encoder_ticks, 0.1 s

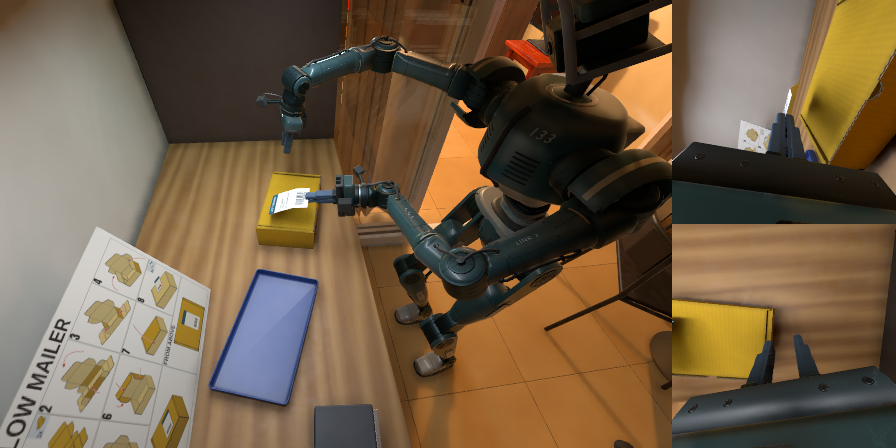R joints 96 48 -100 73 87 -79 25, 589 -357 163, 18 -7 -98, 0 -100 8, 27. L joints 65 4 -96 88 -20 -69 6, 561 -125 152, 95 -29 -13, -13 4 -99, 0. Torso joints 409. Base. Camera 693 490 743, -22 -64 -74, -96 26 6
3143,2595,913,2877,3042,1150,2329,27,2787,2094,955,3047,1823,1264,2113,0,409,0,0,2048

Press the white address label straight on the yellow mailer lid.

3134,2497,927,2796,3079,1109,2418,27,2780,2001,958,2936,1831,1288,2114,0,411,0,0,2048
